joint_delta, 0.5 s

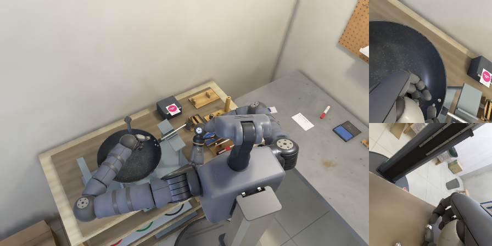R joints 73 15 -113 83 -56 58 53, 363 25 10, 2 31 -95, -98 17 3, 4, tips 17 33 106, 18 59 108, 6 44 68, -10 41 60, -21 40 55. L joints 32 84 -36 132 74 -55 124, 454 248 257, 23 -81 -54, -53 -57 63, 4, tips 18 -33 106, 18 -61 107, 7 -43 74, -10 -40 66, -21 -39 60. Torso joints 731. Base. Camera -417 386 1478, 58 -22 -78, -33 -94 2

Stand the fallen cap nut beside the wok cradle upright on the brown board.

R517509504522503503514504t500498500i499504500m500499506r499500504l500500503 L500500500500500500500501t500500500i500500500m500500499r500500499l500500500 B500500500
